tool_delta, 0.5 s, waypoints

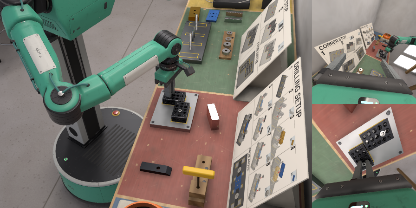R -5 832 923, 0 100 2, -54 1 -84, 12. L 234 554 1343, 13 33 -94, -99 -3 -14, 110. Base. Camera 886, -5 69 72, 100 7 0

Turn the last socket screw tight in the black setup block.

R501501499501501629488 L500500500500500500500 B500500500
